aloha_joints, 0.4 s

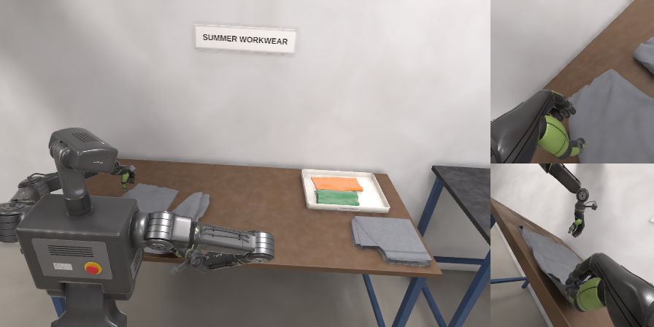R joints 28 75 -90 123 -84 -33 132, 335 -183 39, 47 36 -81, 63 50 59, 0, tips 16 43 122, 21 57 125, 5 56 124, -12 53 121, -28 55 110. L joints 71 24 -75 73 46 -60 43, 650 93 136, 5 -2 -100, -98 18 -5, 46, tips 15 -16 124, 21 -77 125, 4 -78 125, -12 -78 122, -28 -80 109. Torso joints 456. Base. Camera -763 -456 1154, 85 0 -52, 3 -100 5
[1.247, 0.418, -1.311, 1.276, 0.806, -1.051, 0.755, 0.48, 0.015, -0.016, 0.124, 0.021, -0.077, 0.125, 0.004, -0.078, 0.125, -0.012, -0.078, 0.122, -0.028, -0.080, 0.109, 0.486, 1.303, -1.577, 2.140, -1.474, -0.572, 2.308, 0.00, 0.016, 0.043, 0.122, 0.021, 0.057, 0.125, 0.005, 0.056, 0.124, -0.012, 0.053, 0.121, -0.028, 0.055, 0.110, 0.456, 0.000, 0.000, 0.000]

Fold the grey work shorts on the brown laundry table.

[1.247, 0.418, -1.311, 1.276, 0.806, -1.051, 0.755, 0.48, 0.015, -0.016, 0.124, 0.021, -0.077, 0.125, 0.004, -0.078, 0.125, -0.012, -0.079, 0.122, -0.028, -0.080, 0.109, 0.694, 1.350, -1.614, 2.224, -0.851, -0.313, 1.785, 0.00, 0.017, 0.053, 0.118, 0.020, 0.049, 0.122, 0.005, 0.054, 0.123, -0.012, 0.054, 0.121, -0.027, 0.056, 0.110, 0.456, 0.000, 0.000, 0.000]
